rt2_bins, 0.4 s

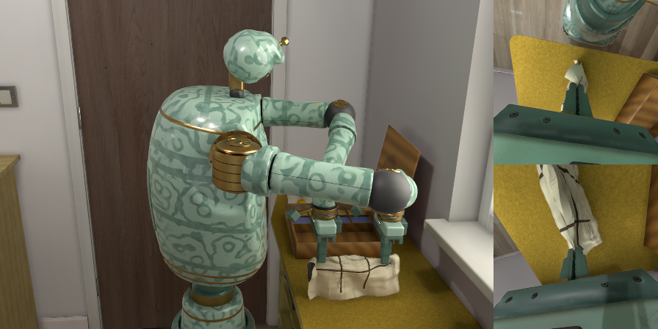R 464 -75 117, -1 2 -100, 1 100 2, 3. L 294 -79 125, 0 0 -100, 1 100 0, 2. Base. Camera 51 -1281 808, 3 94 -33, 100 -4 0

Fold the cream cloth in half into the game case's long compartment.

0 128 128 128 128 128 128 249 128 128 128 128 128 128 252 101 126 128
